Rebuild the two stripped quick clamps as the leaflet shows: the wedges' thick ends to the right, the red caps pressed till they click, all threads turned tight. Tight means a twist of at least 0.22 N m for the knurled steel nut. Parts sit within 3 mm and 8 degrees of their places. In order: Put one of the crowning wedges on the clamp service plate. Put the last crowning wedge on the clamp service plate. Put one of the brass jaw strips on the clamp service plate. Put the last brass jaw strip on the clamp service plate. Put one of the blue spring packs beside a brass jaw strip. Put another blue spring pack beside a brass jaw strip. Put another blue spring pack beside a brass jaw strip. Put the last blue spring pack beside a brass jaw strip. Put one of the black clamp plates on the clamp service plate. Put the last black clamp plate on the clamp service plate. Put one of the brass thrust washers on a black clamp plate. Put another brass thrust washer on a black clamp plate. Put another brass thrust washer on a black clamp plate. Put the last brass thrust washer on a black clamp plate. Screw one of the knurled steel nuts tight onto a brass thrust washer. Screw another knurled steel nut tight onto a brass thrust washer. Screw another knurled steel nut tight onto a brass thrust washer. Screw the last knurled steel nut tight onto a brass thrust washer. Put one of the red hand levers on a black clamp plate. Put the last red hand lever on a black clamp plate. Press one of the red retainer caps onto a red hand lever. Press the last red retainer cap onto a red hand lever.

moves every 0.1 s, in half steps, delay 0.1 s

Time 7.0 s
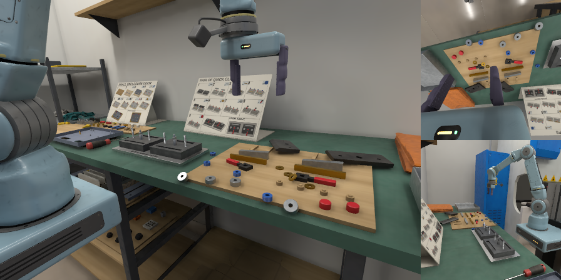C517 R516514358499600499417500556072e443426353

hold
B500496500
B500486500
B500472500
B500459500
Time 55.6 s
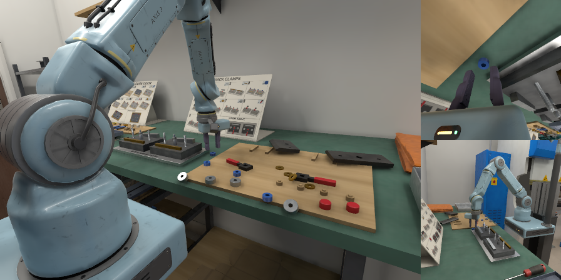C517 R498565434500600500411500455030e490449385

R502526498
R502522500
R502514500500500498500
hold
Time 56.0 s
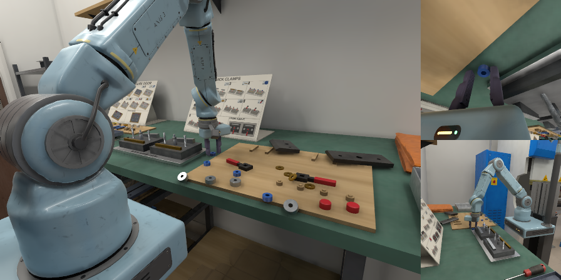C517 R499570433500600500411500455030e491452388

R500500502
hold
R500500500500500500485
hold
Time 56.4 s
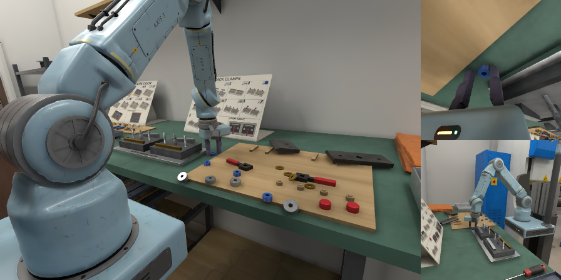C517 R499571433501600500411500455030e490452388

hold
hold
hold
R500500500500500500492
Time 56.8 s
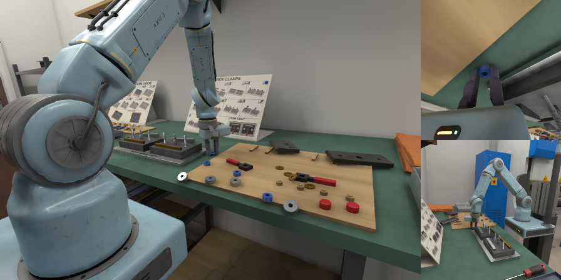C517 R499571433501600500411501455020e490452388

hold
hold
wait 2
R500480500
R500458500
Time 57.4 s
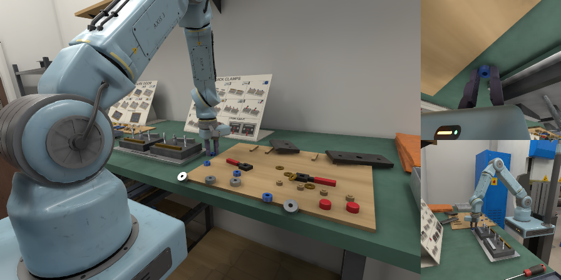C517 R499571433501600500411501455020e490452388

R498430502
R493412505
R476412512500506502500
R456426521500514502500
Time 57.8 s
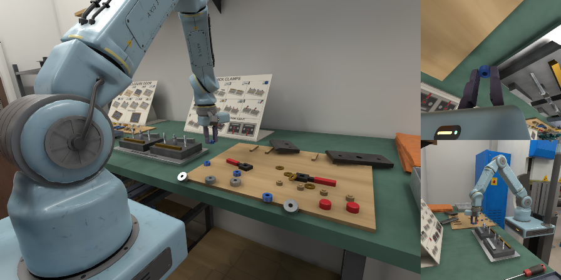C517 R498557434501600500411501455020e487444381

R433450535500524500500
R416472540500532500500
R407488547500536502500
R402496550500536502500
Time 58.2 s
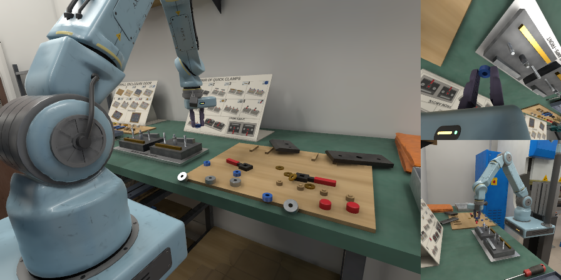C517 R485545440501600500404501471020e477439380

R400498552500536500500
R402498550500536500500
R400496548500536500500
R400498550500536500500
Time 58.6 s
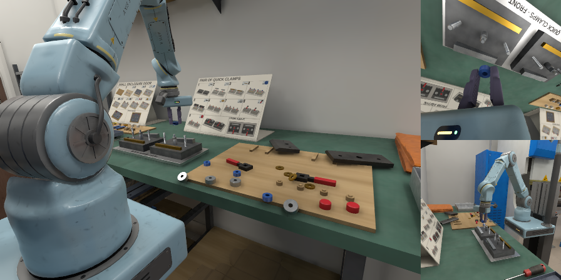C517 R464544451500600500400500498020e465442388

R400496552500536502500
R402498550500536502500
R402496550500536500500
R400498548500536500500
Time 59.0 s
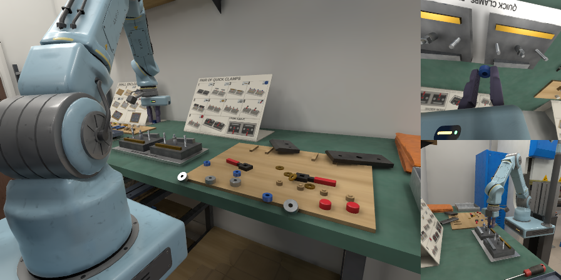C517 R442544462500600500403500526020e451447395

R405498547502536500500
R416500542502532500500
R436506532500522502500
R460512520500512502500
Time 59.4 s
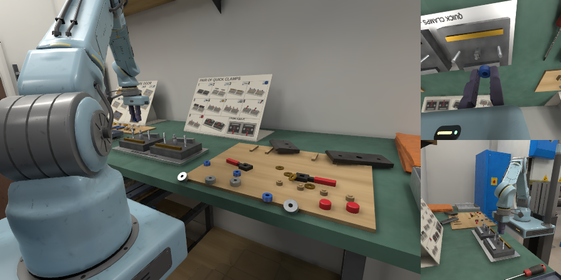C517 R422543472501600500413500550020e438454402

R484508509500506500500
R495502503
hold
hold
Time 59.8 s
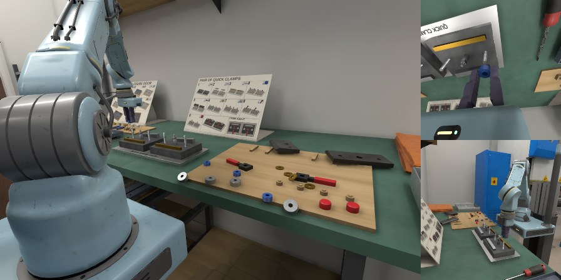C517 R417545475500600500417500555020e434458404

R504514499
R507528497500502500500
R504530499
R502522500
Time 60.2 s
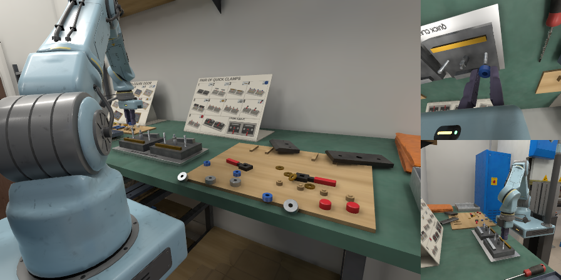C517 R417548475500600500417500556020e434459405

R502524498
R502530500
R500538500
R502544500
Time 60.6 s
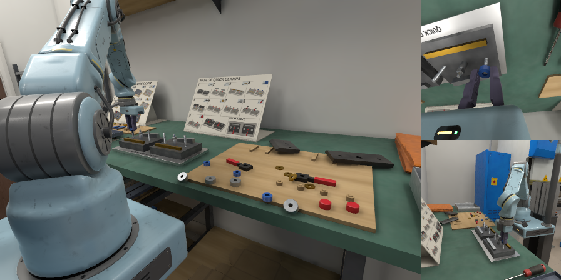C517 R418554475500600500417500556020e434461406

R502536500
R502524500500500500504
R500512498
hold
